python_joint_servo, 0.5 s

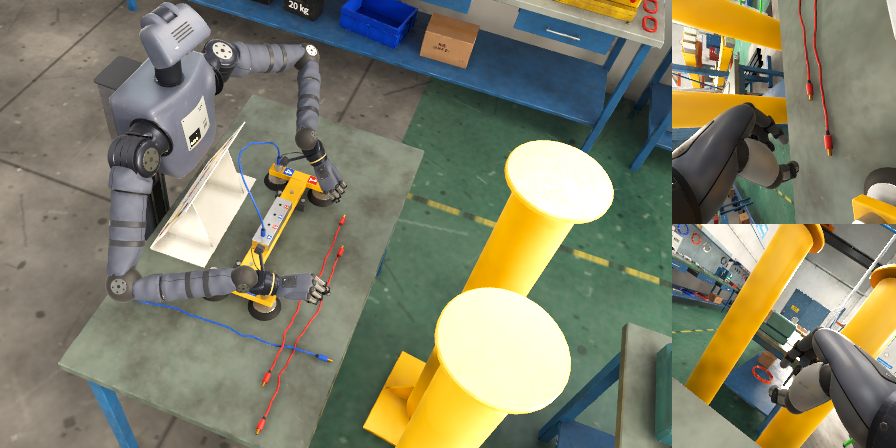R joints 16 47 -21 105 38 -23 16, 622 -252 1045, 59 27 -76, 73 22 64, 15, tips 15 25 124, 15 68 125, 6 43 74, -10 40 66, -21 39 59. L joints 67 55 -96 120 21 -53 23, 513 188 954, 41 35 -84, -59 81 5, 15, tips 15 -26 124, 15 -68 125, 6 -44 74, -10 -41 66, -22 -39 60. Torso joints 803. Base. Camera 837 -1128 2478, -14 61 -78, 93 35 11
right.servo_j([0.280, 0.817, -0.372, 1.829, 0.665, -0.404, 0.275])
right.gripper.move(0.015)
right.move_thumb(0.015, 0.025, 0.124)
right.move_index(0.015, 0.068, 0.125)
right.move_middle(0.006, 0.043, 0.074)
right.move_ring(-0.010, 0.040, 0.066)
right.move_little(-0.021, 0.039, 0.059)
left.servo_j([1.164, 0.955, -1.681, 2.090, 0.362, -0.928, 0.409])
left.gripper.move(0.015)
left.move_thumb(0.015, -0.026, 0.124)
left.move_index(0.015, -0.068, 0.125)
left.move_middle(0.006, -0.044, 0.074)
left.move_ring(-0.010, -0.041, 0.066)
left.move_little(-0.022, -0.039, 0.060)
torso.move(0.803)
base.move(0.000, 0.000, 0.000)

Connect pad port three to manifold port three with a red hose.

right.servo_j([0.229, 0.850, -0.281, 1.912, 0.447, -0.803, 0.362])
right.gripper.move(0.016)
right.move_index(0.016, 0.069, 0.125)
right.move_ring(-0.010, 0.040, 0.065)
right.move_little(-0.022, 0.039, 0.059)
left.servo_j([1.083, 0.767, -1.639, 2.016, 0.129, -1.309, 0.694])
left.move_middle(0.006, -0.044, 0.073)
left.move_little(-0.021, -0.039, 0.059)
torso.move(0.802)
